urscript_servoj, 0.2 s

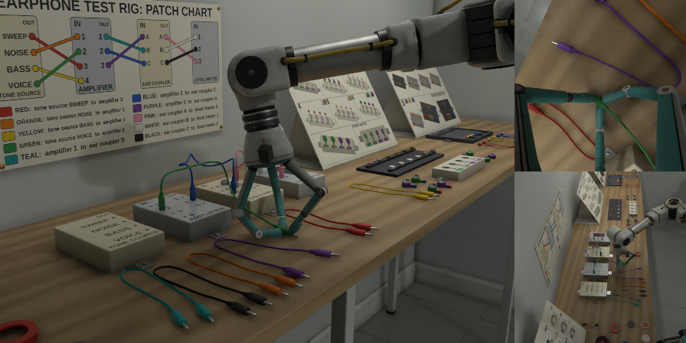R joints 95 59 -98 99 94 -92 32, 550 -377 -20, -22 -4 -97, 97 14 -22, 13, tips 0 -18 165, 9 5 166, -9 5 166. Torso joints 260. Base. Camera 67 282 318, 62 -75 -25, -77 -64 0
servoj([1.6572, 1.0245, -1.7174, 1.7272, 1.6350, -1.5972, 0.5586])
rq_move(237)
set_thumb([0.000, -0.018, 0.165])
set_index([0.009, 0.005, 0.166])
set_middle([-0.009, 0.005, 0.166])
set_torso([0.260])
set_base([0.000, 0.000, 0.0000])

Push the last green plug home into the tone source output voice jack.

servoj([1.6569, 1.0235, -1.7175, 1.7244, 1.6361, -1.5973, 0.5574])
rq_move(254)
set_thumb([0.000, -0.010, 0.163])
set_index([0.000, 0.000, 0.160])
set_middle([0.001, -0.001, 0.161])
set_base([0.000, 0.000, 0.0001])
